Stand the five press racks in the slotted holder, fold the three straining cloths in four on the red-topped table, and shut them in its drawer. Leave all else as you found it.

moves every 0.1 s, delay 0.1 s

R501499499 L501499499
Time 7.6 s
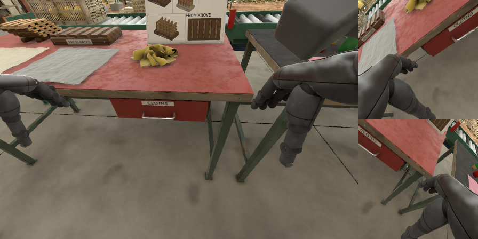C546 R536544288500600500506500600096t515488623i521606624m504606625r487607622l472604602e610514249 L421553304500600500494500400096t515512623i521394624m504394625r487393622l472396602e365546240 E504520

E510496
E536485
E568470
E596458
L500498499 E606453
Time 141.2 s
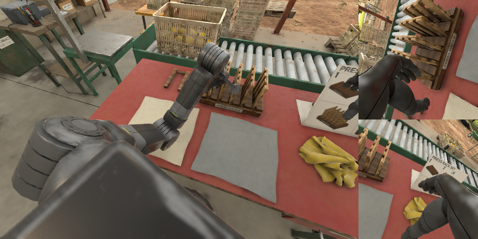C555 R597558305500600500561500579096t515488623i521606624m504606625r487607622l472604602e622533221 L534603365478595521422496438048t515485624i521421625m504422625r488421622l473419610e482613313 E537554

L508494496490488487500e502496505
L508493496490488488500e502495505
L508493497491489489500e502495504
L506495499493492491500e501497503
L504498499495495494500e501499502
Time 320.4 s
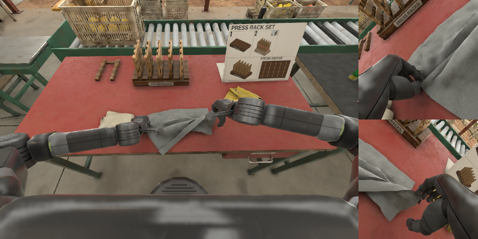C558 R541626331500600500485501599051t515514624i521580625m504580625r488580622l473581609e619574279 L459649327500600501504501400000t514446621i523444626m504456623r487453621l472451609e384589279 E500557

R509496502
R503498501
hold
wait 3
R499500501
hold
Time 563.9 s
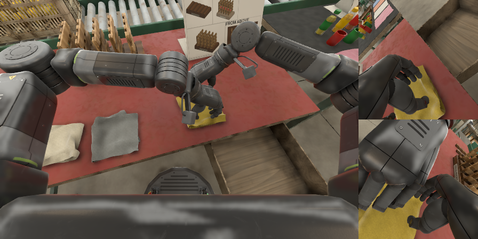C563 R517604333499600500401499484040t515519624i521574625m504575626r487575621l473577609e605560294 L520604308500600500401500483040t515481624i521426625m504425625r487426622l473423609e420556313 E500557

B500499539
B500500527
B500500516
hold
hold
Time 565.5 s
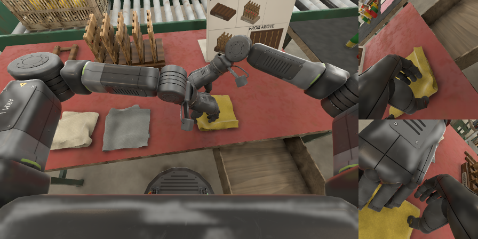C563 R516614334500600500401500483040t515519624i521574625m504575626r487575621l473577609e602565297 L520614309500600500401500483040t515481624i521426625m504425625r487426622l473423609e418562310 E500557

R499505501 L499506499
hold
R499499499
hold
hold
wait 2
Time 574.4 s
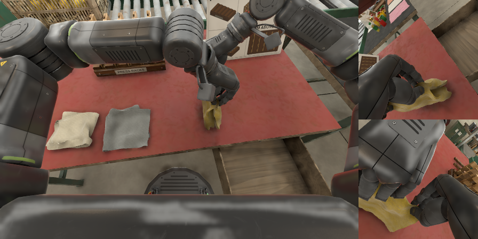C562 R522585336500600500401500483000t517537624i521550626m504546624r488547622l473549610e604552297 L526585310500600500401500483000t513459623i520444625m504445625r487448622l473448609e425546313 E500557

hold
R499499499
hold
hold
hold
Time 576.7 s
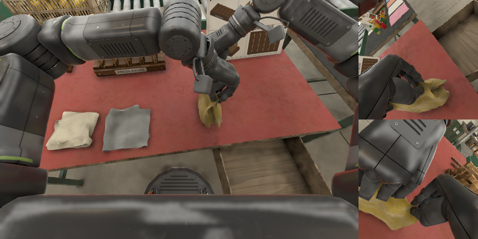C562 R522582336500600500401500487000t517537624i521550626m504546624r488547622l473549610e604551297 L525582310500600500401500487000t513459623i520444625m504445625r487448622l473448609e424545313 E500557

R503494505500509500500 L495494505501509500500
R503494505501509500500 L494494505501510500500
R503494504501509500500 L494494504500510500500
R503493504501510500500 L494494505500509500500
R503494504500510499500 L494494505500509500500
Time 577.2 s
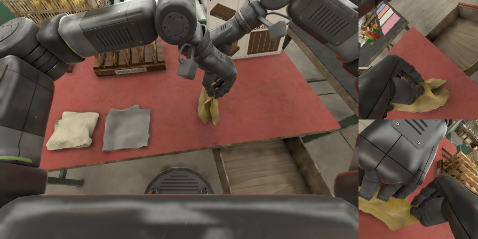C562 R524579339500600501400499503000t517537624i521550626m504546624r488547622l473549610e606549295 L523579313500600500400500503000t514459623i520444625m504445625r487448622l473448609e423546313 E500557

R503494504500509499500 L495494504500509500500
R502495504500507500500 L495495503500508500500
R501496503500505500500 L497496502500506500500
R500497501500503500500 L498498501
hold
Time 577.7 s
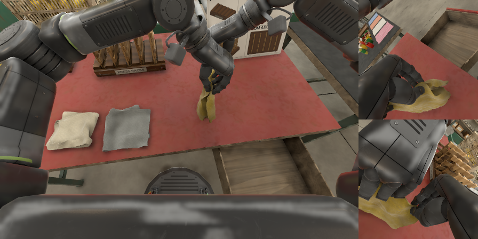C562 R525577341500600500401500516000t516537624i521550626m504547624r488547622l473549610e608548294 L521577316500600500401500516000t514459623i520444625m504445625r487448622l473448609e423547313 E500557

hold
hold
hold
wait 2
B500500499
B500500495
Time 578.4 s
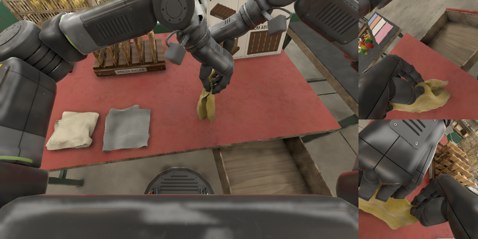C562 R525577341500600500401500516000t516537624i521550626m504547624r488547622l473549610e608548294 L521577316500600500401500516000t514459623i520444625m504445625r487448622l473448609e423547313 E500557

B500500487
B500500479
B500500471
B500500463
B500500455
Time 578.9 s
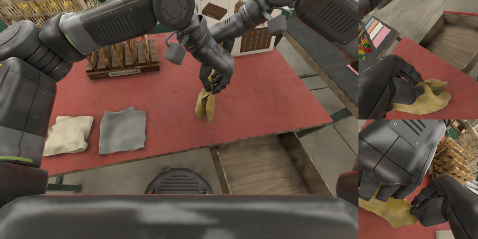C562 R525577341500600500401500516000t516537624i521550626m504547624r488547622l473549610e608548294 L521577316500600500401500516000t514459623i520443625m504445625r487448622l473448609e423547313 E500557

B500501448
B500501442
B501500438
B501500433
B500501428
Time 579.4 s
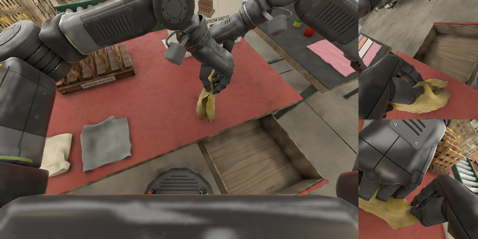C562 R525577341500600500401500516000t516537624i521550626m504547625r488547622l473549610e608548294 L521577316500600500401500516000t514458623i520443625m504445625r487448622l473448609e423547313 E500557

L499499499 B500501423
B500500421
B500500420
B500501418
B501501418
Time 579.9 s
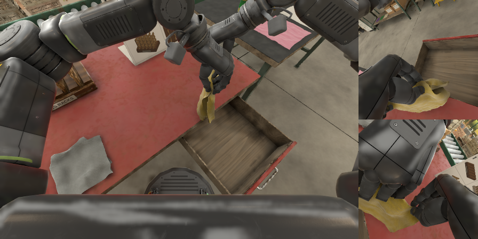C562 R525577341500600500401500516000t516537624i521550626m504547625r488547622l473549610e608548294 L521577316500600500401500516000t515458623i520443625m504445625r487448622l473448609e423547313 E500557

B501500418
B500500418
Ri496473485 B500501422
B500501423
B500500427
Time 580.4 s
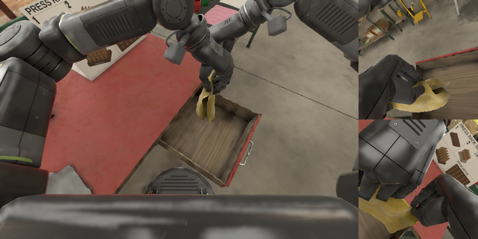C562 R525577341500600500401500516000t516538624i522550626m504547625r488547622l473549610e608548294 L521577316500600500401500516000t515458623i520443625m504445625r487448622l473448609e423547313 E500557

B500500432
B501500437
B501501442
B500501449
B500500455
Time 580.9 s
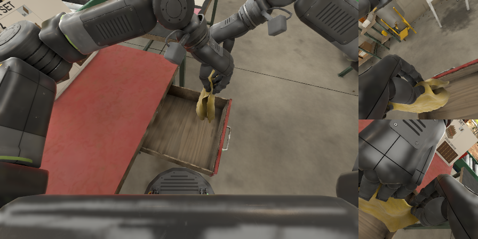C562 R525577341500600500401500516000t516538623i522550626m504547625r488547622l473549610e608548294 L521577316500600500401500516000t515458623i520443625m504445625r487448623l473448609e423547313 E500557

B500500463
R500499499 B500500471
B500500478
B500500486
hold
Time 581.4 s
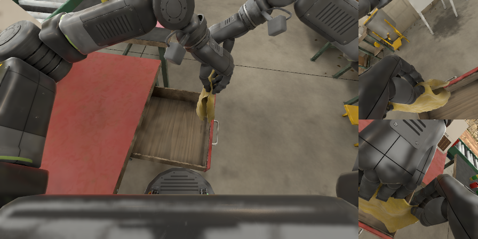C562 R525577341500600500401500516000t516538623i522550626m504547625r488547622l473549610e608548294 L521577316500600500401500516000t515458623i520443625m504445625r487448623l473448609e423547313 E500557

hold
hold
hold
hold
hold
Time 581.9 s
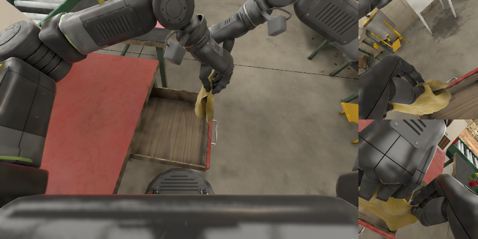C562 R525577341500600500401500516000t516538623i522550626m504547625r488547622l473549610e608548294 L521577316500600500401500516000t515458623i520443625m504445625r487448623l473448609e423547313 E500557

hold
hold
hold
hold
hold
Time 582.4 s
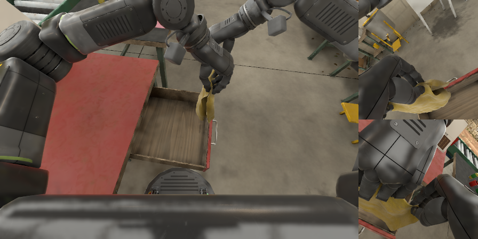C562 R525577341500600500401500516000t516538623i522550626m504547625r488547622l473549610e608548294 L521577316500600500401500516000t515458623i520443625m504445625r487448623l473448609e423547313 E500557

hold
hold
hold
R495503500 L495503500
R491508500 L491508500
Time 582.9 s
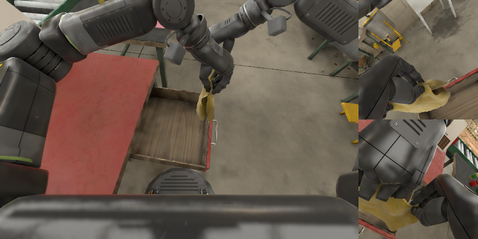C562 R525577341500600500401500516000t516538623i522550626m504547625r488547622l473549610e608548294 L521577316500600500401500516000t515458623i520443625m504445625r487448623l473448609e423547313 E500557

R486515501 L486515501
R484520502 L484520502
R486523502 L485523502
R489523501 L488523501
R493523500 L493523500
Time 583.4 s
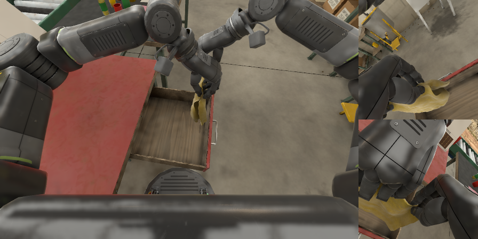C562 R519586343500600500401500516000t516538623i522550626m504547625r488547622l473549610e605551296 L515586317500600500401500516000t515458623i520443625m504445625r487448623l473448609e417553311 E500557

R496524499 L497524499
R499525499 L499525499
R501526499e501509498 L500526499
R501525499 L501525499e500511498
R502524499 L502525498
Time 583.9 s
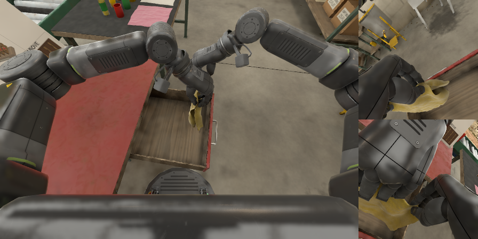C562 R518599343500600500401500516000t516538623i522550626m504547625r488547622l473549610e604557296 L513599317500600500401500516000t515458623i520443625m504445625r487448623l473448609e415561309 E500557

R505522498 L505522498
R509520497 L509520497
R515518497 L515518497
R520516496 L519516496
R519512496 L519512496
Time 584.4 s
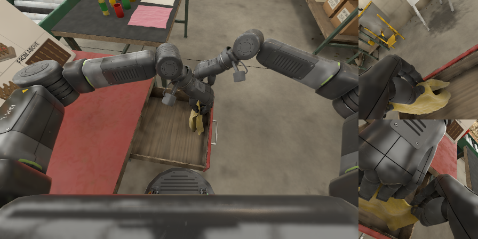C562 R522611342500600500401500516000t516538623i522550626m504547625r488547622l473549610e607562293 L518611316500600500401500516000t515458623i520443625m504445625r487448623l473448609e418566309 E500557

R515508497 L515508496
R508504498 L507504497
hold
hold
hold
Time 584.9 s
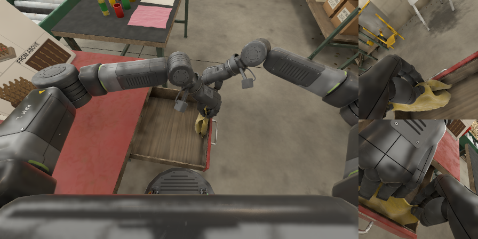C562 R528615341500600500401500516000t516538623i522550626m504547625r488547622l473549610e610564289 L523615315500600500401500516000t515458623i520443625m504445625r487448623l473448609e423569310 E500557

hold
L500499499
hold
hold
hold
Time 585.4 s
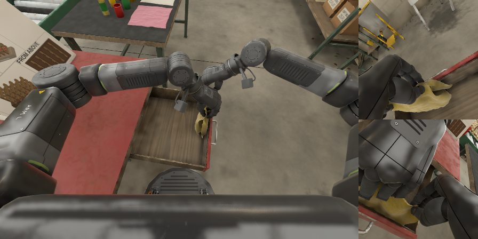C562 R528615341500600500401500516000t516538623i522550626m504547625r488547622l473549610e610564289 L524615315500600500401500516000t515458623i520443625m504445625r487448623l473448609e424569310 E500557

hold
hold
R496502500 L496502500500501500500
R492505500 L492505500
R487510501 L487510501
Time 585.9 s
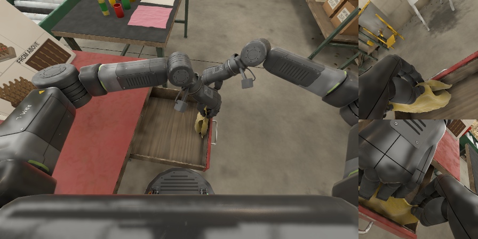C562 R528615341500600500401500516000t516538623i522550626m504547625r488547622l473549610e610564289 L523615316500600500401500516000t515458623i520443625m504445625r487448623l473448609e423569310 E500557

R483511502499501500500 L484512502
R482512502 L482513502
R481511502 L481511502
R480511502 L481510502e484502494
R480510502e485503511 L480510503e484501494
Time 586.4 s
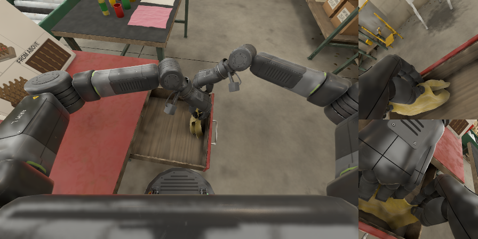C562 R520621342500600499401500517000t516538623i522550626m504547625r488547622l473549610e605568293 L516621317500600500401500517000t515458623i520443625m504445625r487448623l473448609e417572307 E500557

R480509502 L479509503
R480509503 L480510502
R481511502 L481510502
R481511502 L481511502
R482511502501500500500 L482512502
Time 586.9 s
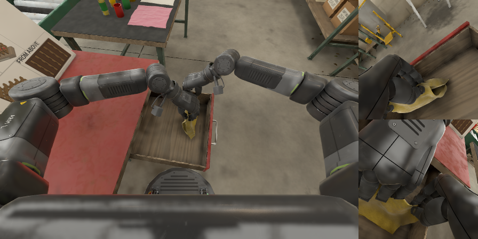C562 R510627344500600499401500517000t516538623i522550626m504547625r488547622l473549610e597570298 L506627319500600500401500517000t515458623i520443625m504445625r487448623l473448609e409574303 E500557

R482512502 L482513502
R483513502 L483513502
R483514502 L483513502
R483514502 L483514502
R484514502 L483514502
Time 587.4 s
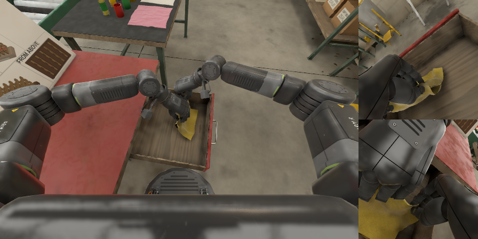C562 R501634346500600500401500517000t516538623i522550626m504547625r488547622l473549610e589575301 L497634320500600500401500517000t515458623i520443625m504445625r487448623l473448609e402576299 E500557

R484514502 L483515502
R484514502 L484514502
R484514502 L484514502500500501500
R484514502 L484514502
R484514502501500501500e483506503 L485515502e494501495
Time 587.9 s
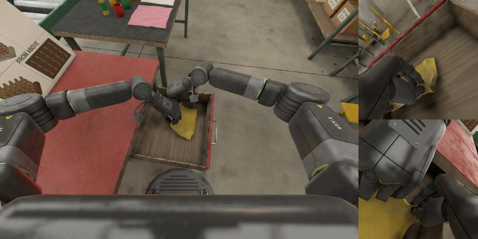C562 R493642347500600500401500517000t516538623i522550626m504547625r488547622l473549610e580579303 L489642322500600500401500517000t515458623i520443625m504445625r487448623l473448609e398579294 E500557

R485514501501500502500 L485515502500500501500
R486514502501500502500 L485514502501500502500
R486515501500500503500 L486514501501500503500
R488512501501500503500 L488511501501500503500
R492508500501500502500 L491508500500500503500
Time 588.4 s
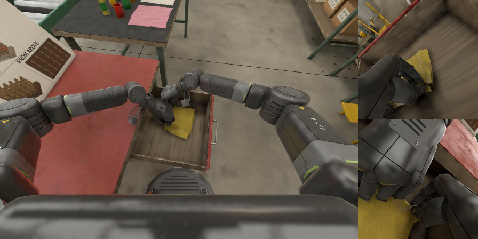C562 R485650348497600500401497517000t516538623i522550626m504547625r488547622l473549610e572584304 L481650323497600501401497517000t515458623i520443625m504445625r487448623l473448609e395580291 E500557

R496503500 L496504500
hold
hold
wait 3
R502499500
L502499500
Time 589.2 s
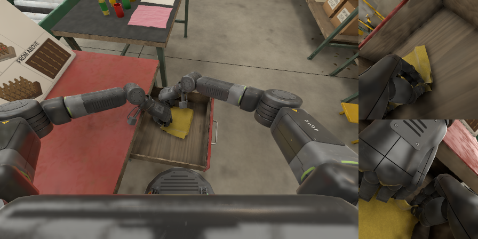C562 R482652349496600501402495517000t516538623i522550626m504547625r488547622l473549610e570585303 L478652323495600501402495517000t515458623i520443625m504445625r487448623l473448609e395580291 E500557

hold
hold
hold
Rt505537480i496477488m501491495r499502500l499502500 Lt505465479i500520491m501510495r500499499l499498500
Rt502517492i498495497m500505499r499512501l498510501 Lt502486492i500506497m500499498r500491500l498490501
Rt500492500i499515500m500516500r499522501l499522501 L500499499t501512500i502489500m500486500r500483500l499484501
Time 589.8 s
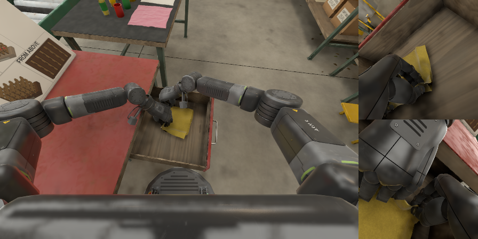C562 R483652349496600501402495517000t516538623i522550626m504547625r488547622l473550609e570585303 L479652324495600501402495517000t514458623i519443625m504445625r487448622l472447609e395581291 E500557

Rt499482501i500522499m499520500r499523500l500521500 Lt502522501i504484501r500480500l500483500
Rt499476502i499522498m500518500r501516499 Lt501526502i503483500m500483500r500487499
Rt499484502i500513500m500514501l501507499 Lt500516501i501490500m500491500r500493499l501491499
Rt500495500i499504500l501504499 Lt500505500i501497500m500496500
Ri500499501m500503501 Lt500499500
